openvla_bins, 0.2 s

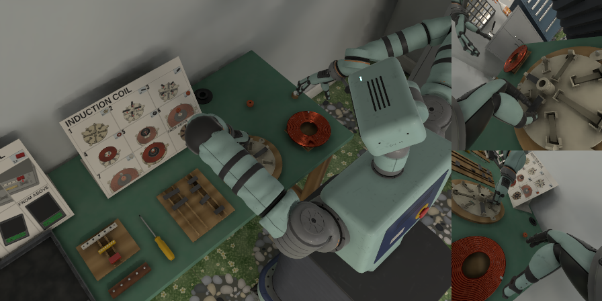R 296 -188 1362, 0 54 84, -97 -22 14, 81, tips 13 -10 103, 20 89 104, 5 90 105. L 49 -2 1388, 0 54 84, -88 41 -26, 5, tips 13 -27 104, 13 -51 105, 5 -37 58. Base. Camera 1960, 0 -53 -84

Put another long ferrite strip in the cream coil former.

128 128 128 128 128 128 255 128 128 128 128 128 128 128 128 128 128 128 128 128 128 128 0 128 128 128 128 128 128 128 128 128 128 128 128
